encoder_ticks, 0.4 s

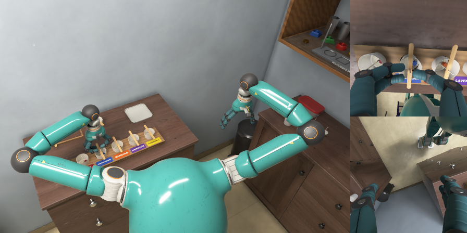R joints 54 132 -3 120 -40 98 126, 283 -336 210, 0 0 -100, 0 100 0, 126, tips 0 -75 146, 12 74 147, -12 74 147. L joints 94 101 -56 130 -69 93 -15, 352 307 65, 0 0 -100, 34 -94 0, 14, tips 0 16 130, 12 -15 131, -12 -15 131. Torso joints 433. Base. Camera -545 149 1099, 71 -16 -69, -19 -98 4
2665,3548,2011,3414,1591,3162,3478,126,0,-75,146,12,74,147,-12,74,147,3122,3199,1408,3533,1266,3100,1877,14,0,16,130,12,-15,131,-12,-15,131,433,0,0,2048

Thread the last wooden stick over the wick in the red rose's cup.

2665,3548,2010,3415,1591,3162,3478,126,0,-75,146,12,74,147,-12,74,147,3076,3223,1398,3366,1234,3119,1666,14,0,16,130,12,-14,131,-12,-14,130,433,0,0,2048
